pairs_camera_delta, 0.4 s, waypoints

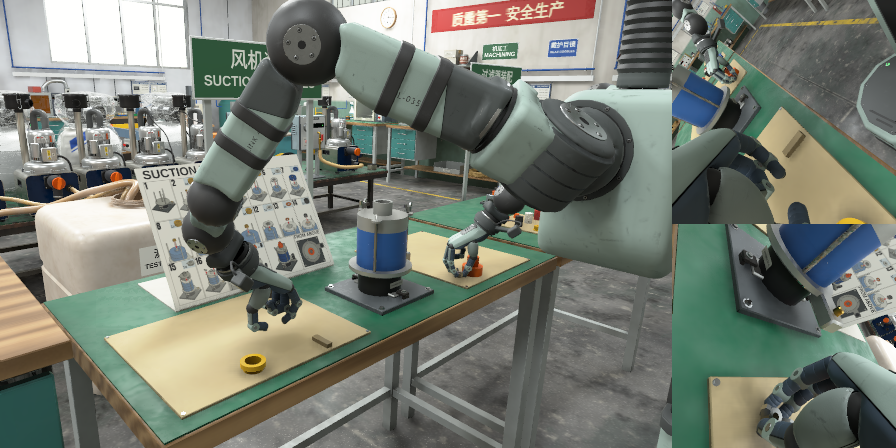R 291 113 1154, -1 97 26, -99 -4 10, 6, tips 14 30 104, 20 49 105, 4 50 105, -8 34 52. L -97 163 777, -2 96 26, -75 16 -64, 15, tips 14 -20 90, 14 -59 92, 6 -37 63, -8 -34 55. Base. Camera 416, 1 -97 -26

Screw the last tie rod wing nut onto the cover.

R: position x=-7 y=-52 z=-19 grip=-6 thumb thumb_x=+0 thumb_y=+12 thumb_z=-4 index index_x=-1 index_y=-5 index_z=-2 middle middle_x=+1 middle_y=-8 middle_z=-4 ring ring_x=+0 ring_y=+0 ring_z=-3 | L: position x=+0 y=+0 z=+0 grip=+1 thumb thumb_x=+0 thumb_y=+0 thumb_z=+0 index index_x=+0 index_y=+0 index_z=+0 middle middle_x=+0 middle_y=+0 middle_z=+0 ring ring_x=+0 ring_y=+0 ring_z=+0 | base forward=+0 left=+0 turn_left=+0.0
